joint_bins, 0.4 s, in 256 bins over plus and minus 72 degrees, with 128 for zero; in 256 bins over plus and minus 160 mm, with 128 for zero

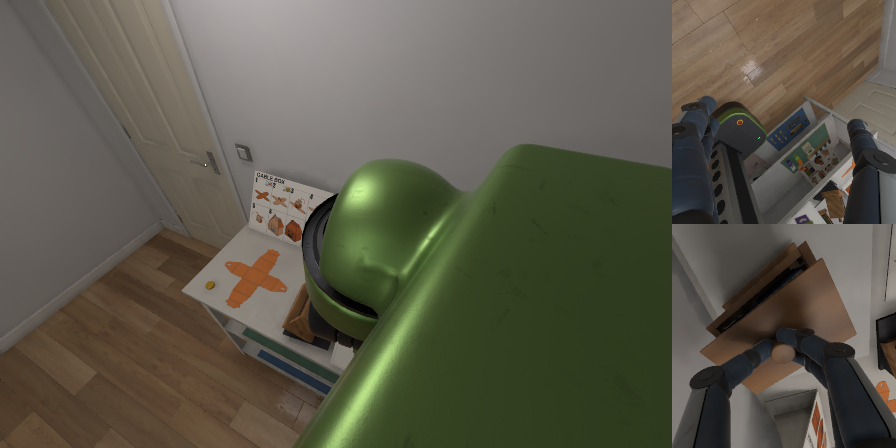R joints 85 16 92 -10 -73 -163, 111 -750 1040, 2 7 -100, 20 98 7, 6, tips 0 -17 144, 12 1 145, -12 10 147. L joints 72 20 72 70 -110 87, 369 591 1026, 38 -33 -86, 70 -51 50, 126, tips 0 75 145, 12 -74 147, -12 -74 147. Torso joints 808. Base. Head -67 46. Camera 63 -74 1816, 28 -64 -72, -92 -40 0

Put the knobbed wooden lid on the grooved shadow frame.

130 127 128 129 130 125 0 128 128 128 128 128 128 128 127 127 128 128 128 128 128 128 255 128 128 128 128 128 128 128 128 128 128 128 128 128 128 128
